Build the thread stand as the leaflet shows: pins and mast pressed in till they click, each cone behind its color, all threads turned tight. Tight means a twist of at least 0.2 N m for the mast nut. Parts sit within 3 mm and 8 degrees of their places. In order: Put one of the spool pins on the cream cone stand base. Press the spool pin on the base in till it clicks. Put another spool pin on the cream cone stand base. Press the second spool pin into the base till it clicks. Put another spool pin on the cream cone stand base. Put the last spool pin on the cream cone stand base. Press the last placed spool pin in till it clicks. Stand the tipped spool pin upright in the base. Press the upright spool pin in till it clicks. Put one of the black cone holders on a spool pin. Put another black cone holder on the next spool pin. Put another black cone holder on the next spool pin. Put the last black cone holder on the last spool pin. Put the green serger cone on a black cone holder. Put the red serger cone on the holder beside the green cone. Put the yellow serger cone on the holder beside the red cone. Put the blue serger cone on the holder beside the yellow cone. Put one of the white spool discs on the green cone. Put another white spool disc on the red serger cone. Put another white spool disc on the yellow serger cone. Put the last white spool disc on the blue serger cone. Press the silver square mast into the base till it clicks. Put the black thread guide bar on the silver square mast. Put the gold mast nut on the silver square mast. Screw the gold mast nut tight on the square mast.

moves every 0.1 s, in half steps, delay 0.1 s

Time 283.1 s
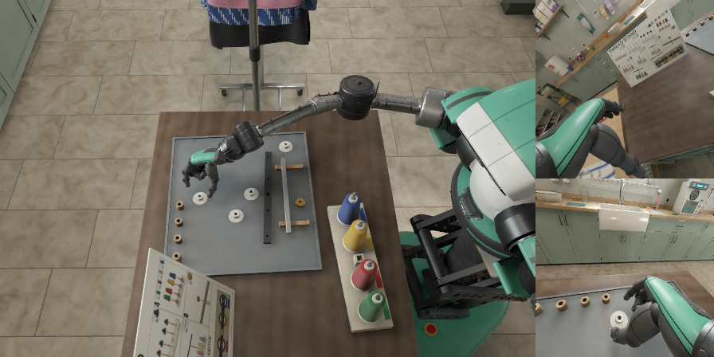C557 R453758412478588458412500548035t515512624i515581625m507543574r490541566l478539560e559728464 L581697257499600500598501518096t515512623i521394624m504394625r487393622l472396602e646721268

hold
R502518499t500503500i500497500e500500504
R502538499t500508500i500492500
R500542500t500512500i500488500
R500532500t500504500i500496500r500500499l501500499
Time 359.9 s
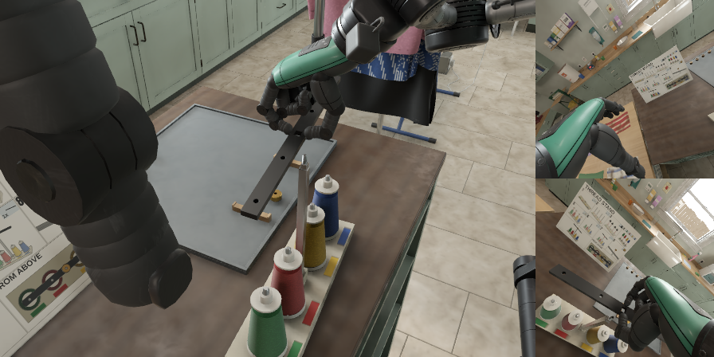C538 R510584379501600501408500540007t518531607i518561608m506544563r490541557l479539554e574567436 L481515271499600501594501466096t515512623i521394624m504394625r487393622l472396602e546538254

R502498501493500503500
R502496501486498502500e511500520
R500496503483498503500
R500496503485498504500e512496525
hold
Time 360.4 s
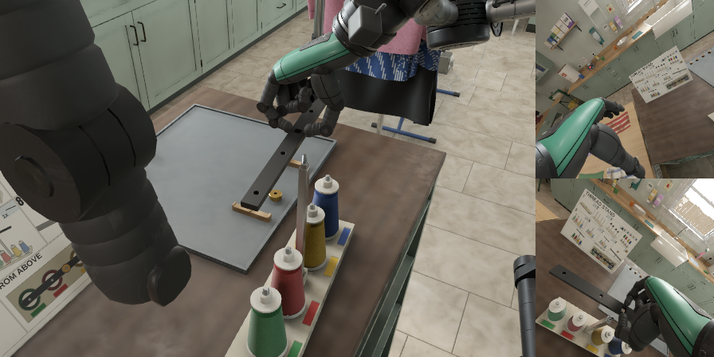C538 R509584379499600492408502539007t518531607i518561608m506544563r490541557l479539554e576567439 L481515271499600501594501466096t515512623i521394624m504394625r487393622l472396602e546538254

hold
hold
hold
hold
hold
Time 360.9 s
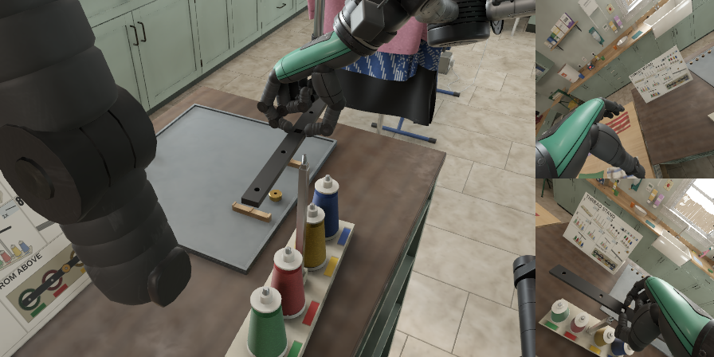C538 R509583378498599489408502539007t518531607i518561608m506544563r490541557l479539554e577567441 L481515271499600501594501466096t515512623i521394624m504394625r487393622l472396602e546538254

R507508497
R510514492
R512516489
R511514488
R507514493498502499500
R504512498
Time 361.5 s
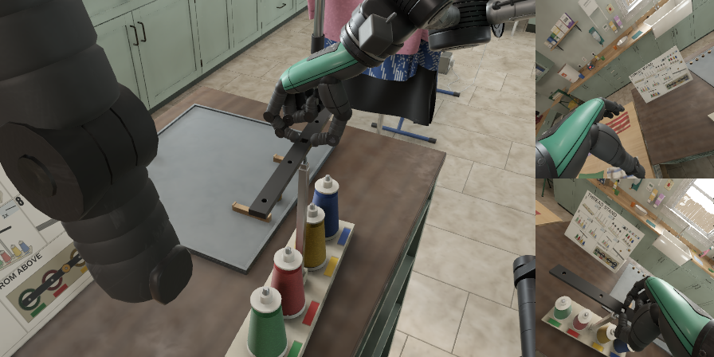C538 R512587377498599489408502539007t518531607i518561608m506544563r490541557l479539554e577569441 L481515271499600501594501466096t515512623i521394624m504394625r487393622l472396602e546538254

R500510500500500500500
R499510502
R499514502
R502518501
hold
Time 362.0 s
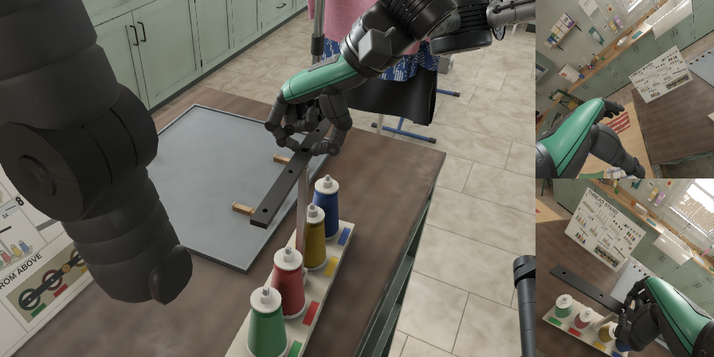C538 R512589376498599489408503539007t518531607i518561608m506544563r490541557l479539554e578570441 L481515272499600501594501466096t515512623i521394624m504394625r487393622l472396602e546538254

hold
R500498500
hold
R500500500
R500504500
R498508499
R498512499
